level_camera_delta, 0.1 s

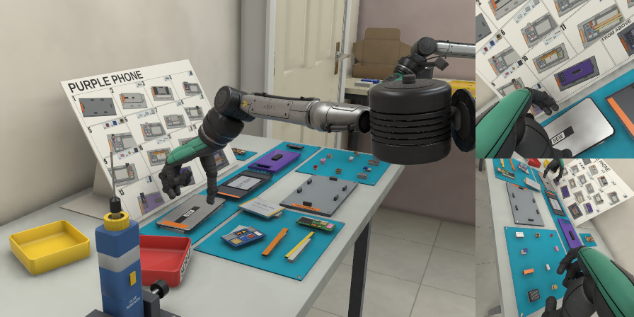R 388 312 1234, 0 100 0, -96 0 -29, 24, tips 16 20 106, 16 74 108, 6 43 74, -10 40 66, -22 39 59. L -88 368 885, 0 100 1, 91 0 -41, 65, tips 15 -7 124, 24 -86 126, 6 -87 125, -10 -40 66, -22 -39 60. Base. Camera 1263, 0 31 95, 100 -1 0

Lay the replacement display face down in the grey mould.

R500500500500500500501t499500500i500500500m500500500r500500500l500500500 L500504500500500500499t500500500i500500501m500500500r500500501l500500500 B500500500
